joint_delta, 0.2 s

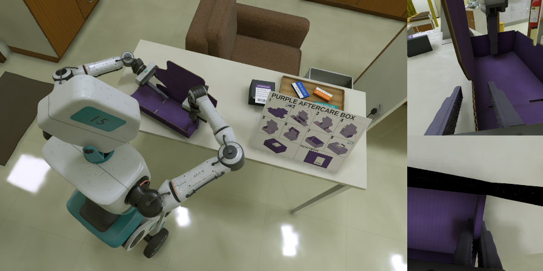R joints 107 28 -104 94 -76 84 -121, 475 -114 25, 0 0 -100, 6 -100 0, 9. L joints 64 50 -69 81 -40 59 -79, 534 99 40, 6 -93 -36, -100 -6 0, 48. Torso joints 273. Base. Camera -35 -457 1165, 38 22 -90, 59 -81 5

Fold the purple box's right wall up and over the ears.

R500501501501500499500492 L500500500502499498501511 B500500500
